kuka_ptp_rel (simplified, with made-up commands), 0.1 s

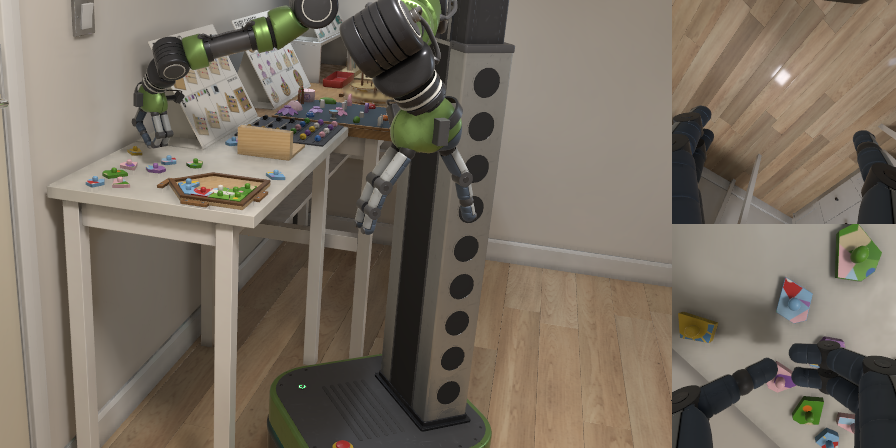R joints 11 2 71 -42 -54 -106, 482 -365 47, 3 -4 -100, -41 91 -4, 10, tips 0 -14 129, 12 13 131, -12 13 131. L joints 56 34 60 -36 -114 -65, 341 703 241, 0 0 -100, -100 0 0, 126, tips 0 75 145, 12 -74 147, -12 -74 147. Torso joints 830. Base. Camera 831 1563 589, -38 -86 -35, -92 38 6

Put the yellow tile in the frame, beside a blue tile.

R: PTP_REL {A1 2.31, A2 2.58, A3 -3.94, A4 -0.82, A5 0.75, A6 1.47}
R: GRIP(10.2)
